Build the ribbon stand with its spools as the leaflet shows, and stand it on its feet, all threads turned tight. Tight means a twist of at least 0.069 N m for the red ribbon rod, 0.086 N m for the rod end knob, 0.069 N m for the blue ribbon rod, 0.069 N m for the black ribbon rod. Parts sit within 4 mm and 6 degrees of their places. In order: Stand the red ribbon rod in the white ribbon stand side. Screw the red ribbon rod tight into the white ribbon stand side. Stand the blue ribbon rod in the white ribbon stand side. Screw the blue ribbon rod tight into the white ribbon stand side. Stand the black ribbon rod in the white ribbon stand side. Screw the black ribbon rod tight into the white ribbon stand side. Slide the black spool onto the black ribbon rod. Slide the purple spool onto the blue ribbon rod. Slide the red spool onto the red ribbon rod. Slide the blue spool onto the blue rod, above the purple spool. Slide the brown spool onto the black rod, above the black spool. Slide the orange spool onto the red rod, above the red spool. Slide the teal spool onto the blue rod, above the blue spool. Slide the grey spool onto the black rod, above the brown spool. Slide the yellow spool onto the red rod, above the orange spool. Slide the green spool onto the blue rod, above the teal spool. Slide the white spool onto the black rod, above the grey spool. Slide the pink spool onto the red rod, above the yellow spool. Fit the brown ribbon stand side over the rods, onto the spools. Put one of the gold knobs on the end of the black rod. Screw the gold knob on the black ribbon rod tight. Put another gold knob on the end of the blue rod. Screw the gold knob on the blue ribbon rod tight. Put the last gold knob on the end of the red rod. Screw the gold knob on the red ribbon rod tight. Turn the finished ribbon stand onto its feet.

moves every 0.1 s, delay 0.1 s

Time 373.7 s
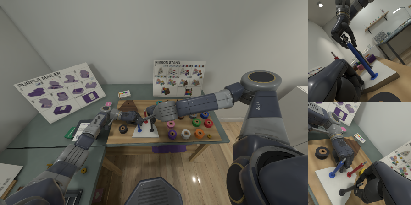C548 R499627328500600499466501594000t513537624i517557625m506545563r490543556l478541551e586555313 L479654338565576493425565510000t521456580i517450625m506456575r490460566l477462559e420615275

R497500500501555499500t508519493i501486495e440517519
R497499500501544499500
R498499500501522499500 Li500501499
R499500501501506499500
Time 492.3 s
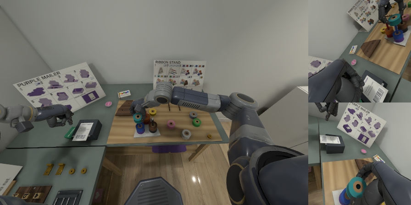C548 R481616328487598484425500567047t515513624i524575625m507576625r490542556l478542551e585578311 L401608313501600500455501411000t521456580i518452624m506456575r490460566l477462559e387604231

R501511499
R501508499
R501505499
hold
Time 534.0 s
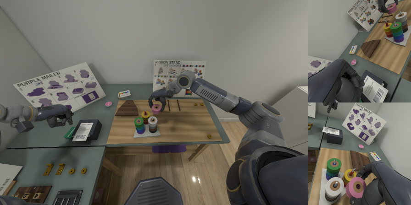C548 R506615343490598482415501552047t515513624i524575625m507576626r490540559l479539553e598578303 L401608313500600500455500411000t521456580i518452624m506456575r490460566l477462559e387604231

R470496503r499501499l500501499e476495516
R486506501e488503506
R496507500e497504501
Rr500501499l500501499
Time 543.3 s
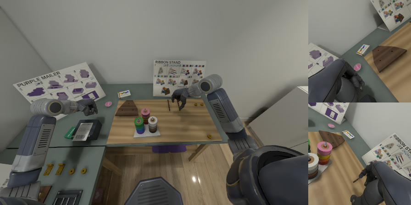C548 R534616350492599493448502585028t515519624i515581626m506543574r490540566l479540559e595610283 L417624343513599508492509401000t521456580i518452624m506456575r490460566l477462559e395612244

R441511517497509503500t500503500i500491500 L524525543503483495500
R442511517498509503500t500502499i500495499 L521525538503485495500
R442511516498509503500t500501500i500496500e466492527 L516524530503488496500
R442511516498509503500i500497500e464489526 L510522516503493498500
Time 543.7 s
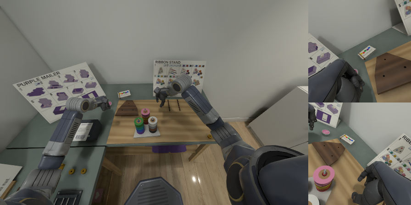C548 R508621358487599489460505591017t515525624i515570625m506543574r490540566l479540559e581608296 L427636361518597513515511402000t521456580i518452624m506456575r490460566l477462559e403615255

R443512516498509503500t500505499i500493499m500500499r500500499l500500499e460489523 L504519505
R448515514498509503500t500501500i500498500m500501500r500500501l500499501 L500511500501499500500
R456520513498507503500t500504499i500495499m500500499r500500499l500499500
R471526509499505502500t500499501i500501501m500500501r500500501l500500501
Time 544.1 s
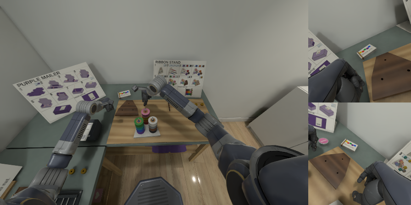C548 R483628364482597487471508595013t515527624i516566625m506543573r490540566l479539559e565604306 L429643364518597516519513403000t521456580i518452624m506456575r490460566l477462559e407618256

R486530505500503501500t500502500i500497499r500500499 L501499499
R496529502t500499501i500502501r500500501
R500524500
R501513499
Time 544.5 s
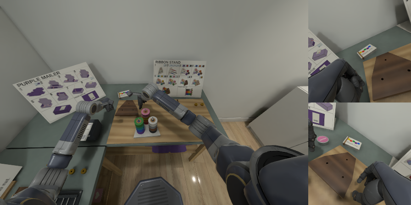C548 R477640367480597486475508596012t515528624i516566625m506543574r490540566l479539560e558607305 L429642364518597516519513403000t521456580i518452624m506456575r490460566l477462559e407618256

hold
hold
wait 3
R502499500
hold
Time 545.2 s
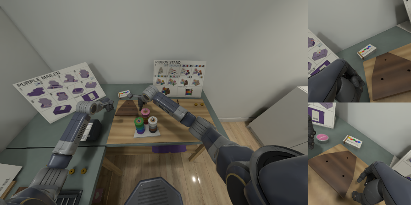C548 R477642367480597487475508596013t515527625i516567626m506543574r490540567l479539560e558608304 L429642364518597516519513403000t521456580i518452624m506456575r490460566l477462559e407618256

R501499499
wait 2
R499510500e500499501 L502510500
R498520500 L504520501
R499521500 L504522500
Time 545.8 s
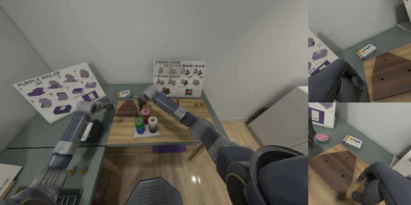C548 R477644367480597487475508596013t515527625i516567626m506543574r490540567l479539560e558608304 L429644364518597516519513403000t521456580i518452624m506456575r490460566l477462559e408619256

R499518499 L503517500
R497511499 L504511499
R495504499 L505504499e499499501
R494500499 L506500499
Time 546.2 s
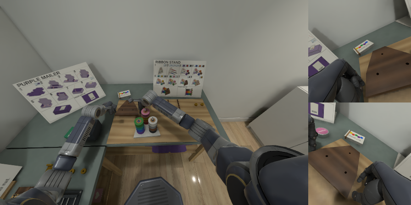C548 R476652367480597486475508596013t515527625i516567626m506543574r490540567l479539560e557610302 L430652364518597516519513403000t521456580i518452624m506456575r490460566l477462559e410621254

R494499499 L507499499
R494499499 L507499499
R494499498i499500499 L508499499
R494499498 L508499500
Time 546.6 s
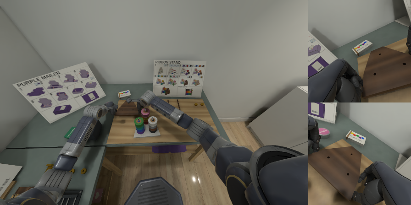C548 R474652367481597487475508596013t514527625i515567626m506543574r490540567l479539560e555609303 L432652364518597516520513403000t521456580i517452625m506456575r490460566l477462559e410621255

R495499498500500501500
Li500502499
Rt503500499i500501500
R496497497 L508498499i500503499
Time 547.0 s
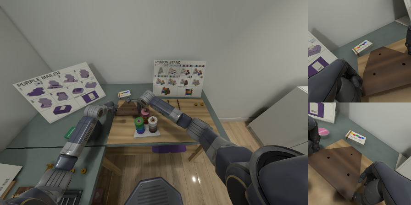C548 R473652368481597487476509597013t513526625i515566625m506543574r490540567l479539560e554609303 L432652365517597516520513403000t521456580i517450625m506456575r490460566l477462559e410621255

R496491497 L507492499i500501500
R495482497t503501500 L507484499i500501500
R495473497t502505499i501496499m500500499r500500499l500500499 L507474499i501505499
R496466496t502509498i502492498m500500497r500500497l500500497 L507467499i501506498
